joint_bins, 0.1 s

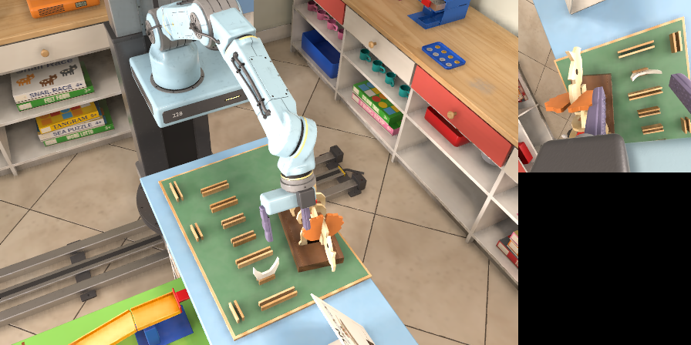R joints -2 54 2 58 -20 51 -2, 805 27 193, 41 -3 -91, -8 -100 0, 71. Torso joints 519. Camera 1331 -326 1021, -61 29 -73, 43 90 0

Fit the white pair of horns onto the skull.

137 125 134 145 133 103 125 252 128
